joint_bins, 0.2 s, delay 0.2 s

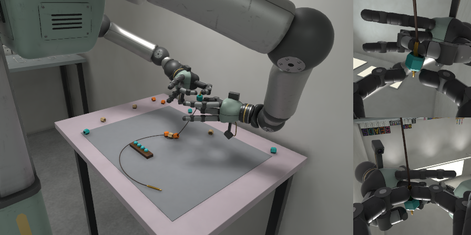R joints 62 48 -110 76 -1 77 -46, 437 -129 168, -33 95 0, -95 -33 1, 0, tips 0 -12 129, 23 87 142, 0 5 131, -23 78 145. L joints 57 27 -92 82 -18 46 -43, 438 -133 202, -32 -94 -8, 95 -32 -7, 15, tips 0 17 129, 23 -102 130, 0 -15 130, -23 -102 129. Torso joints 891. Base. Camera -137 -668 487, 60 67 -43, 75 -66 2

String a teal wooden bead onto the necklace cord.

128 128 128 128 128 128 128 0 128 128 128 128 128 128 128 128 128 128 128 128 128 128 128 128 128 128 128 8 128 125 128 128 128 128 128 130 129 128 128 128 128 128 128 128
